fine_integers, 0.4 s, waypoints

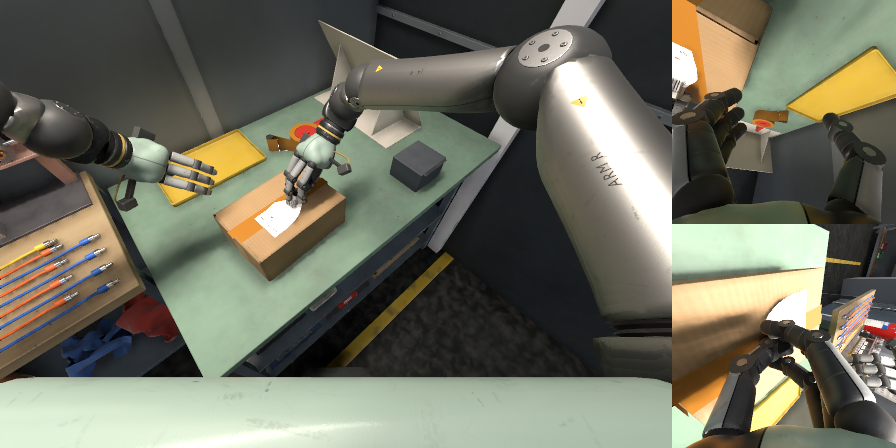R 542 99 143, -50 52 -69, -49 49 72, 0, tips 0 1 143, 23 -15 138, 0 11 149, -23 -16 137. L 551 331 193, 47 -25 -85, 34 94 -8, 92, tips 0 56 145, 23 -54 146, 0 -54 146, -23 -54 147. Base. Head 0 55. Camera 127 2 619, 57 0 -82, 0 -100 0
54189,9906,14331,10060,-24511,-10548,0,0,102,14292,2303,-1511,13824,0,1084,14945,-2303,-1642,13738,55149,33080,19290,4257,25659,-2379,9249,0,5583,14452,2303,-5445,14624,0,-5436,14625,-2303,-5389,14674,0,0,0,2,9610

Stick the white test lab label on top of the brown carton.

54350,9653,13513,10023,-24754,-10251,0,0,1639,13375,2303,-1467,13817,0,-3016,12213,-2303,-1652,13738,55094,33091,19309,4255,25656,-2392,9278,0,5677,14439,2303,-5468,14715,0,-5421,14631,-2303,-5336,14654,1,-2,-2,5,9614
